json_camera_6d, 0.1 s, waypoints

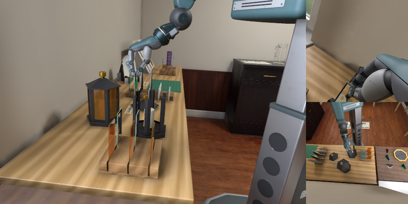R -59 -100 732, -19 97 14, -98 -20 8, 0, tips 15 41 123, 21 51 125, 5 52 125. Base. Camera 1123, 5 -94 -33
{"arm": {"position": [-0.059, -0.100, 0.732], "rotation": [-0.106, 0.122, -0.987, -0.976, -0.203, 0.080], "gripper": 0.000, "thumb": [0.015, 0.041, 0.123], "index": [0.021, 0.051, 0.125], "middle": [0.005, 0.052, 0.125]}, "base": [0.000, 0.000, 0.000]}

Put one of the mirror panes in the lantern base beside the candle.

{"arm": {"position": [-0.060, -0.076, 0.739], "rotation": [-0.067, 0.156, -0.986, -0.981, -0.192, 0.037], "gripper": 0.001, "thumb": [0.023, 0.082, 0.096], "index": [0.018, 0.021, 0.106], "middle": [0.006, 0.038, 0.116]}, "base": [0.000, 0.000, 0.000]}
